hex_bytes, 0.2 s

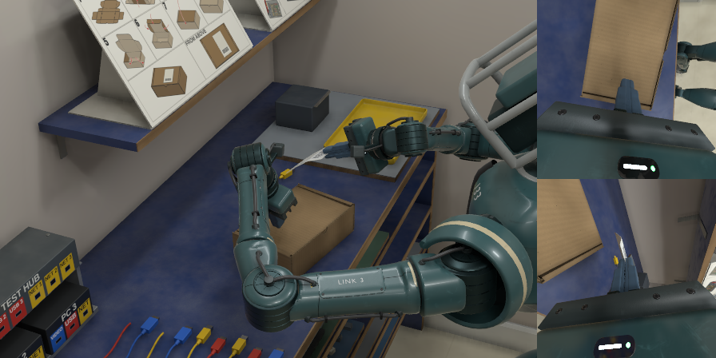R 99 858 1519, -74 41 53, -33 -91 25, 0. L -20 919 1351, 20 90 39, 79 9 -61, 0. Base. Camera 1851, -2 52 85, 100 4 0

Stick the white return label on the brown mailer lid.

AAA78D7CC80B7CC814FFC800800800800800800FFF800800800
